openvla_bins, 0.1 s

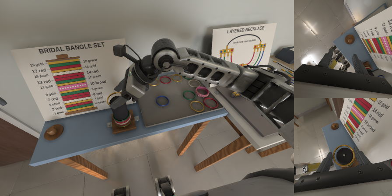R -105 -5 381, -71 47 53, 0 -75 67, 67. L -410 29 276, 0 66 75, 56 -62 55, 60. Base. Head -11 48. Camera 452, 0 -67 -75

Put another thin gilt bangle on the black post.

128 132 132 128 128 128 144 128 128 128 128 128 128 139 128 128 128 128 128
